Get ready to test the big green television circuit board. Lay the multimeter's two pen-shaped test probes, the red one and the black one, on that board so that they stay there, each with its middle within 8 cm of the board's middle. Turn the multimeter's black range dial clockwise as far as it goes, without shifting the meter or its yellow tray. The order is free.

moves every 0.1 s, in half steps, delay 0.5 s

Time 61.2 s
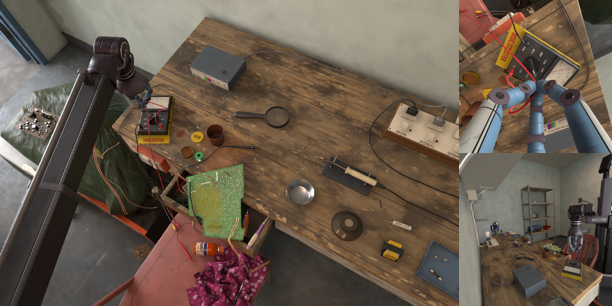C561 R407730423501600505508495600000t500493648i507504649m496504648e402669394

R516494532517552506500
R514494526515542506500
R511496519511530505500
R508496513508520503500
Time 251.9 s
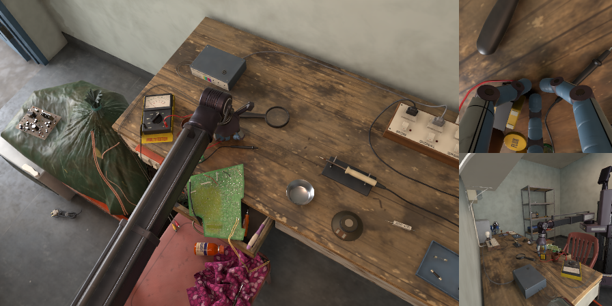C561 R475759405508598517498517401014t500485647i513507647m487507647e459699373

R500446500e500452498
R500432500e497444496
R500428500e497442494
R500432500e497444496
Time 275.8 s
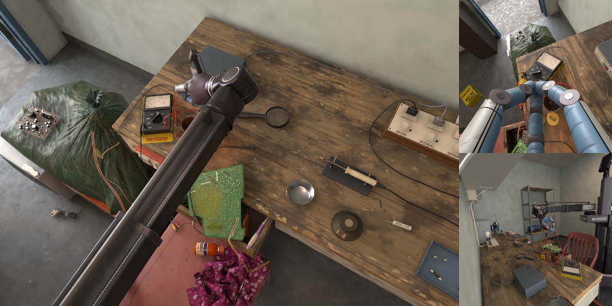C561 R446702409431559543572564528000t500494648i505503648m494505648e475666361

R461484453505500507500
R463482452505500509500
R463482452505500509500
R463480452505500509500
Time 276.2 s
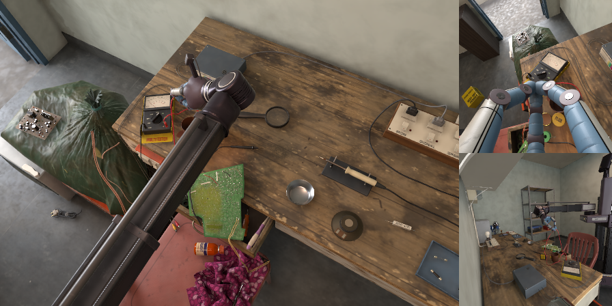C561 R442701405430557543570565529000t500494648i505503648m494505648e473666357

R463478452506500511500
R465478452506500511500
R468476456506500511500
R472478459507500509500
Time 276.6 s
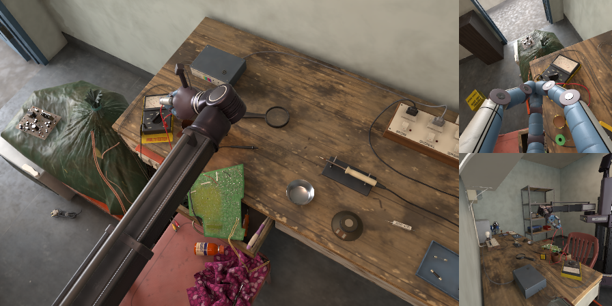C561 R436698397428552545568567531000t500494648i505503648m494505648e467666348

R480482468505500507500
R487488478505500505500
R492492489
hold
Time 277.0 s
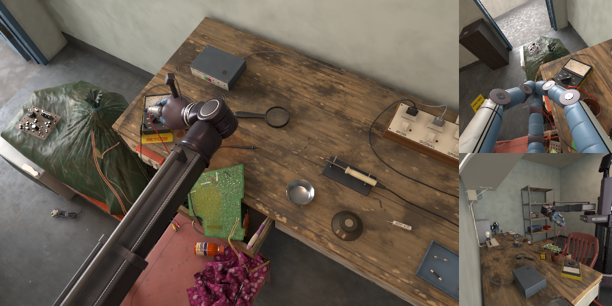C561 R429695389425546547564570533000t500494648i505503648m494505648e463666339

hold
hold
hold
hold
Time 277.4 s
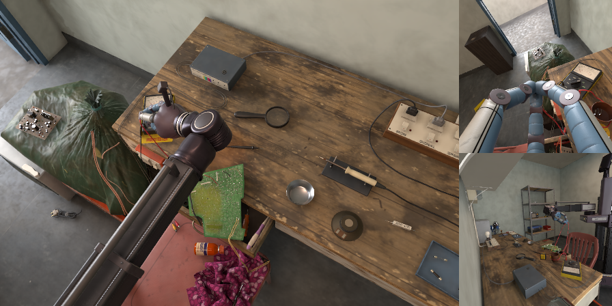C561 R425692383423541548560572535000t500494648i505503648m494505648e460666332

hold
hold
hold
hold
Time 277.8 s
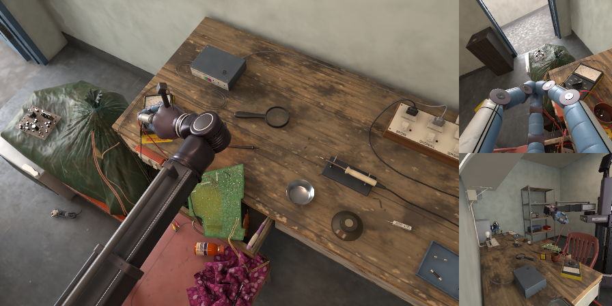C561 R425691383423540549560572535000t500494648i505503648m494505648e460666331

R505500505
R510498515
R516498526
R521498534
